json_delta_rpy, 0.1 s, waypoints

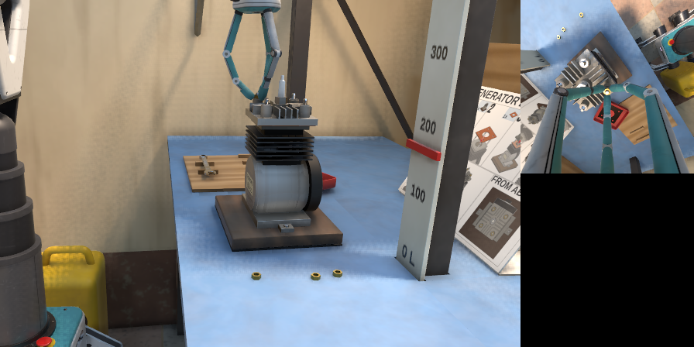R 549 -165 1009, 5 -4 -100, -45 89 -6, 12, tips 0 -12 199, 11 6 199, -11 6 199. Camera 443 -1052 1121, 13 95 -29, 99 -12 5

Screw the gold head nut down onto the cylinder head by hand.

{"arm": {"position": {"x": -0.2, "y": 0.1, "z": 0.0}, "rotation": {"roll": 0.1, "pitch": 0.1, "yaw": -0.2}, "grip": 0.08, "thumb": {"thumb_x": 0.0, "thumb_y": -0.1, "thumb_z": -0.1}, "index": {"index_x": 0.6, "index_y": 0.7, "index_z": -0.1}, "middle": {"middle_x": -1.2, "middle_y": -0.1, "middle_z": -0.1}}}
